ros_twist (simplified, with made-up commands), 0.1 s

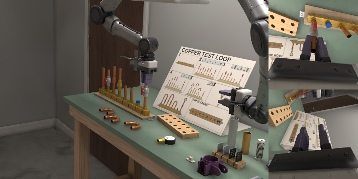R 104 -245 233, 0 100 -1, 0 1 100, 27. L 102 237 188, 0 0 -100, 0 100 0, 14. Base. Camera -902 -1077 586, 56 79 -26, 82 -57 5

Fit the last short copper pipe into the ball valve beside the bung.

right_twist: {linear: {x: 0.000, y: 0.000, z: 0.000}, angular: {x: 0.00, y: 0.00, z: 0.00}}
right_gripper: {position: 0.026}
left_twist: {linear: {x: 0.000, y: 0.000, z: 0.000}, angular: {x: 0.00, y: 0.00, z: 0.00}}
left_gripper: {position: 0.027}
cmd_vel: {linear: {x: 0.000, y: 0.000}, angular: {z: 0.00}}
